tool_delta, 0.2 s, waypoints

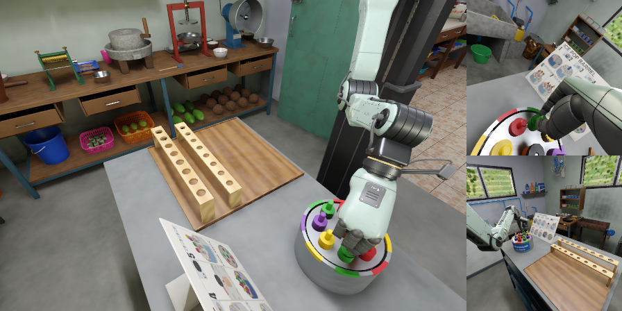R 258 474 258, 0 100 2, -58 1 -82, 2, tips 19 40 148, 22 67 151, 8 54 76, -13 52 68. Camera 648, 0 65 76, 100 0 0

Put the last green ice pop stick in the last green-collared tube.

R500499506500500500499t501509498i502490496m500499500r500499500
